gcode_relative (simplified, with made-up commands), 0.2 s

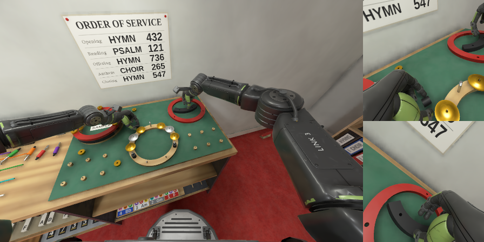R 682 -30 60, 1 1 -100, 95 30 1, 28, tips 15 26 124, 23 68 125, 6 68 125, -10 40 66, -21 39 60. L 544 247 29, -1 -45 -89, -100 0 1, 14, tips 15 -26 125, 16 -67 126, 6 -44 74, -10 -40 66, -22 -39 59. Base. Head 0 46. Camera 104 2 516, 70 0 -72, 0 -100 0

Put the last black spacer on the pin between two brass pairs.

T1 G91 G1 X0.0 Y0.0 Z0.0 A0.0 B0.0 C0.0 S27.3
T2 G91 G1 X0.0 Y0.0 Z0.0 A0.0 B0.0 C0.0 S4.9
T2 M100 (thumb) 0.0 -3.0 0.0
T2 M100 (index) 0.0 3.0 0.0
